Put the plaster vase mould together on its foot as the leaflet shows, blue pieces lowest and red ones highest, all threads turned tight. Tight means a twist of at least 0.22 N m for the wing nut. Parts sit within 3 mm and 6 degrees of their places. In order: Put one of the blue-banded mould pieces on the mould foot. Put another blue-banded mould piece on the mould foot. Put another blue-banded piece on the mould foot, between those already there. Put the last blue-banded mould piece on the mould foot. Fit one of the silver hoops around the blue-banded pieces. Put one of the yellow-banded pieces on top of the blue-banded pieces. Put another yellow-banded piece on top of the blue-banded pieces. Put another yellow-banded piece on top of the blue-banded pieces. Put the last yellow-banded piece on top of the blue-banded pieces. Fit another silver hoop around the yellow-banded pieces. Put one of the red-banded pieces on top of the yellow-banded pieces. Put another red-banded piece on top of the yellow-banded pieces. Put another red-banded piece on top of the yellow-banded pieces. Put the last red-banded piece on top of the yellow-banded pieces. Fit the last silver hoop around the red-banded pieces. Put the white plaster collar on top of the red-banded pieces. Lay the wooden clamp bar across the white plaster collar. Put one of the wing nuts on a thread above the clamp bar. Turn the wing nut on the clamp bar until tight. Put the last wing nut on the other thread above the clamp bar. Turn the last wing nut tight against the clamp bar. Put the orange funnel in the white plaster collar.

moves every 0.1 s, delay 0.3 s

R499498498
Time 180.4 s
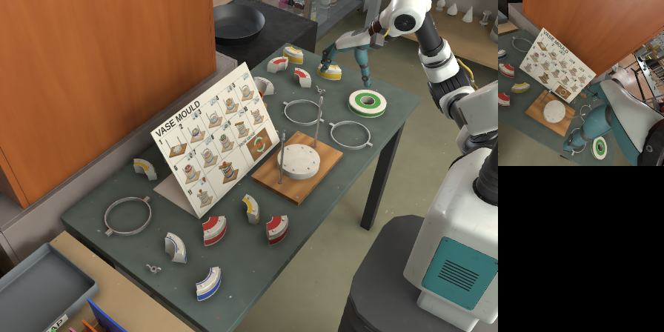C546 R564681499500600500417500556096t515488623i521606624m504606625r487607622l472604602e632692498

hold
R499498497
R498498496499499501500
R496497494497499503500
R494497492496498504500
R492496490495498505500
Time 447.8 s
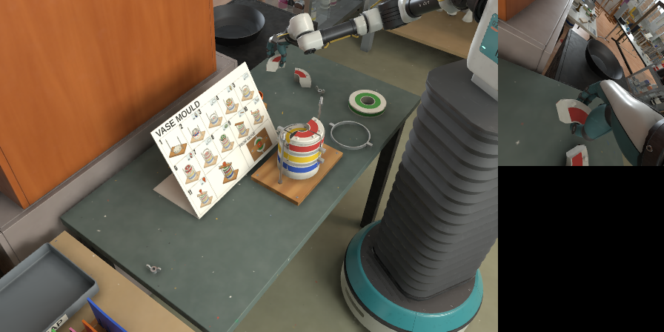C546 R530769643500600501437499578037t515520624i524572626m506572625r490541556l478541551e627706621

R487475436500474500500
R489478444500477500500
R491482456500482500500
R495487472500488500500
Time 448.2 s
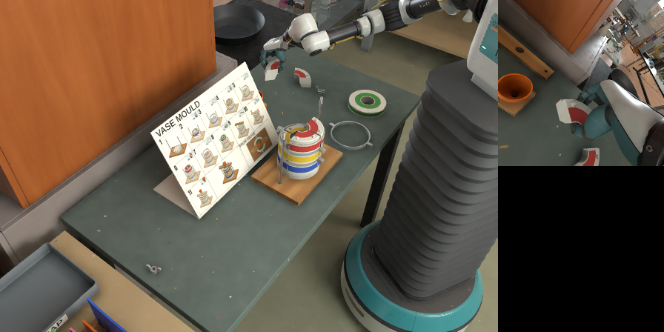C546 R525759618500600502413499550037t515520624i524572626m506572625r490543556l478542551e627708620

R498493486
hold
hold
hold
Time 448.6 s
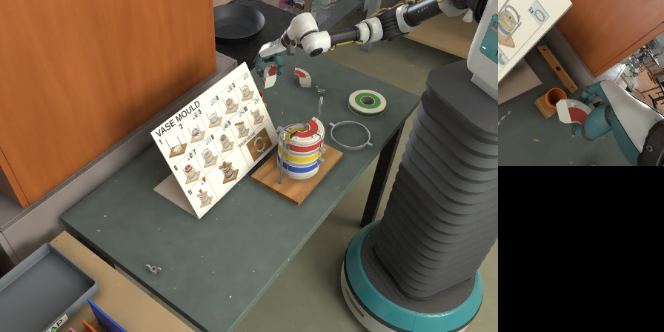C546 R521752599500600503403499525037t515520624i524572626m506572625r490543556l478542551e623713612

hold
hold
B496499500
B484498499
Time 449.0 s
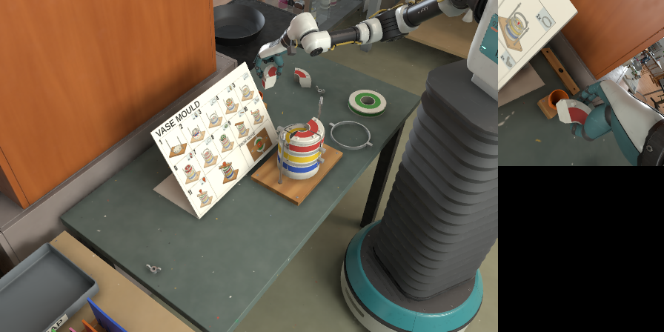C546 R521752599500600502403499525037t515520624i524572626m506572625r490543556l478542551e623713613

B467497498
B454497497
B448496496
B449496496
R499498498 B458496497
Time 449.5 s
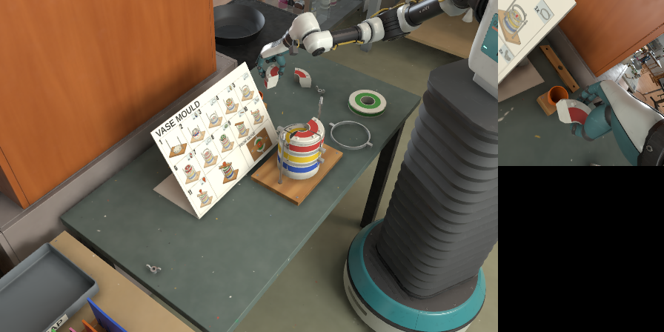C546 R527753603500600503403500525037t515520624i524572626m506572625r490543556l478542551e634712620

B474498498
hold
hold
hold
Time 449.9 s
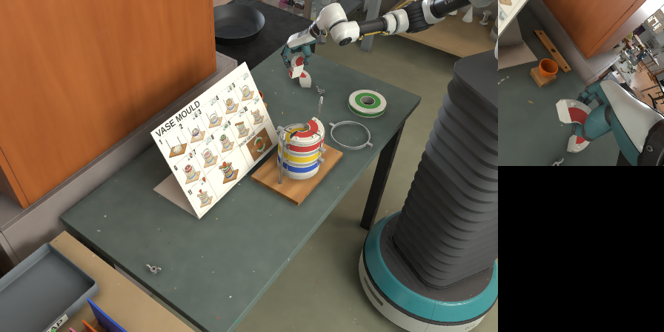C546 R548751615499600502403498526037t515520624i524572626m506572625r490543556l478542551e648713626

hold
hold
hold
hold
